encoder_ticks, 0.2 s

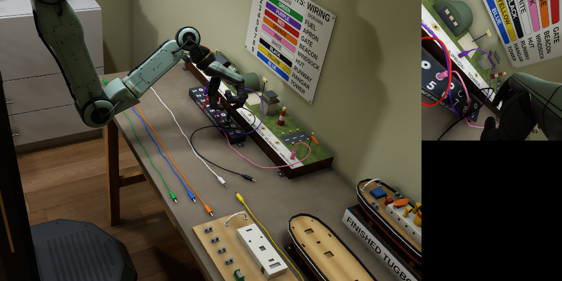R joints -3 9 119 -33 -91 -6, 577 -98 104, -8 -49 -87, 98 -21 3, 13, tips 22 34 129, 23 79 131, 7 52 89, -13 49 80. Torso joints 614. Base. Camera -91 -1141 916, 41 69 -60, 89 -44 10
2009,2145,3403,1673,1011,1977,13,22,34,129,23,79,131,7,52,89,-13,49,80,614,0,0,2048

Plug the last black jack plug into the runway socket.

2044,2186,3360,1620,930,2139,13,22,34,129,23,79,130,7,52,89,-13,49,80,614,0,0,2048
